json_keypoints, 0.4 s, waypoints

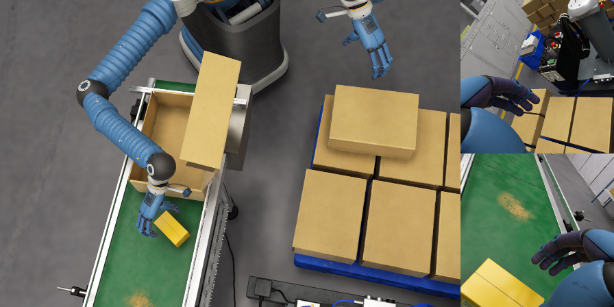R 836 -762 781, 20 2 -98, 22 -97 2, 95, tips 15 -12 143, 23 97 143, 6 99 142, -10 98 137. L 872 -35 1106, 0 0 -100, -100 0 0, 116, tips 15 27 139, 23 -111 142, 6 -111 142, -11 -112 137. Camera 1378 -682 2343, -36 13 -92, 56 82 -10
{"right": {"points": [811.2, -765.3, 898.8, 822.8, -706.6, 780.0, 848.4, -818.3, 782.6], "thumb": [15.2, -11.7, 143.3], "index": [23.0, 96.7, 142.7], "middle": [6.0, 99.1, 142.1], "ring": [-10.5, 98.5, 137.4]}, "left": {"points": [872.2, -34.5, 1226.1, 804.0, -35.0, 1106.2, 940.2, -34.5, 1106.0], "thumb": [15.1, 26.8, 138.8], "index": [23.1, -110.9, 142.2], "middle": [6.0, -110.8, 142.1], "ring": [-10.5, -111.5, 137.5]}}

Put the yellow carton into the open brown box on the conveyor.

{"right": {"points": [818.0, -760.4, 850.5, 830.1, -705.4, 731.3, 850.9, -812.8, 734.0], "thumb": [15.2, -12.1, 142.6], "index": [23.1, 89.9, 142.6], "middle": [6.0, 90.5, 142.1], "ring": [-10.4, 90.9, 137.4]}, "left": {"points": [872.2, -34.7, 1226.4, 803.9, -34.7, 1106.5, 940.1, -34.4, 1106.3]}}
